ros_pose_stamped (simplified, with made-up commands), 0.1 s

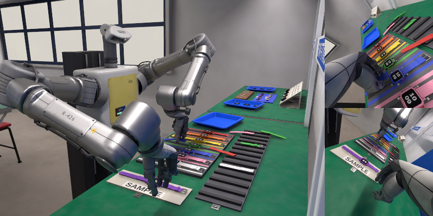R 554 -438 84, 0 0 -100, 1 100 0, 29, tips 15 28 134, 26 73 135, 7 73 136, -11 44 71. L 422 -21 52, -8 1 -100, -2 -100 -1, 15, tips 16 -35 134, 25 -66 135, 6 -66 135, -11 -47 60. Base. Camera 850 -956 444, -47 85 -24, 88 48 -1
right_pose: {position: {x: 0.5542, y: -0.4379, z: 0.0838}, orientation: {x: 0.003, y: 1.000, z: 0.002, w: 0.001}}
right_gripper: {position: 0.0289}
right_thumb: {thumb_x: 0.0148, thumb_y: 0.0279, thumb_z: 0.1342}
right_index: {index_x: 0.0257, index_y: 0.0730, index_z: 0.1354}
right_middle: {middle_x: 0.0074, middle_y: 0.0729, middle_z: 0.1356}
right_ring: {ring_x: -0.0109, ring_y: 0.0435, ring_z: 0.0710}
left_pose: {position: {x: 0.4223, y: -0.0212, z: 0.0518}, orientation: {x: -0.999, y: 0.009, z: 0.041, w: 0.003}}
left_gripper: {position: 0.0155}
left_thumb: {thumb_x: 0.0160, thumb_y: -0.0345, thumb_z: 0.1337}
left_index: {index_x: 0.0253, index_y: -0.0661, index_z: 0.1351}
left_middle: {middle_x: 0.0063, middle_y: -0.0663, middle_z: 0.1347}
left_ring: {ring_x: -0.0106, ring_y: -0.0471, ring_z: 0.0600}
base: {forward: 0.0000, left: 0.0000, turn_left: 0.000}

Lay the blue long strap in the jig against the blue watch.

right_pose: {position: {x: 0.5544, y: -0.4376, z: 0.0836}, orientation: {x: 0.003, y: 1.000, z: 0.002, w: 0.001}}
right_gripper: {position: 0.0292}
right_thumb: {thumb_x: 0.0144, thumb_y: 0.0277, thumb_z: 0.1348}
right_ring: {ring_x: -0.0110, ring_y: 0.0431, ring_z: 0.0713}
left_pose: {position: {x: 0.4079, y: -0.0331, z: 0.0312}, orientation: {x: -0.999, y: 0.008, z: 0.046, w: 0.000}}
left_gripper: {position: 0.0006}
left_thumb: {thumb_x: 0.0155, thumb_y: -0.0446, thumb_z: 0.1307}
left_index: {index_x: 0.0244, index_y: -0.0609, index_z: 0.1334}
left_middle: {middle_x: 0.0066, middle_y: -0.0622, middle_z: 0.1330}
left_ring: {ring_x: -0.0106, ring_y: -0.0464, ring_z: 0.0602}
base: {forward: 0.0000, left: 0.0002, turn_left: 0.000}
